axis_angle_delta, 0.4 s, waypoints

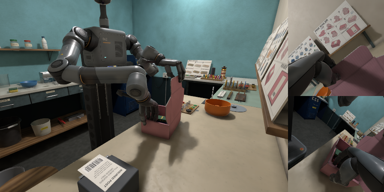R 552 -188 897, 0 1 -100, -11 99 1, 27, tips 17 25 124, 25 68 124, 6 68 125, -14 68 121. L 629 -24 1076, 44 5 -90, -89 -9 -44, 0, tips 17 -38 123, 24 -52 124, 6 -51 125, -13 -51 121. Base. Camera 902 -670 1204, -58 76 -30, 80 61 -1

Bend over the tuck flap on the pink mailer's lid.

right position: 0.0 0.0 0.0; gripper: 2.6; thumb: 0.0 0.0 0.0; index: 0.0 0.0 0.0; middle: 0.0 -0.1 -0.1; ring: 0.0 0.0 0.0
left position: -1.2 -0.1 -0.4; rotation: 0.09 -1.00 0.01 16.9; thumb: 0.4 -3.0 -1.5; index: -0.1 1.7 -0.8; middle: 0.0 1.2 -0.6; ring: 0.0 0.6 -0.3
